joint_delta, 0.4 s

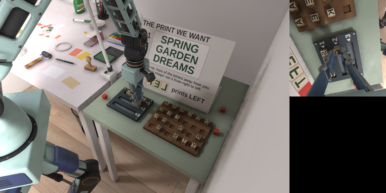R joints -18 40 16 115 -23 28 -84, 403 225 58, 0 -1 -100, -71 -70 1, 17. Torso joints 355. Base. Camera 316 -364 673, 14 69 -71, 98 -21 -1

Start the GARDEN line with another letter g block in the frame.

R489518486502488474512483 B500500500
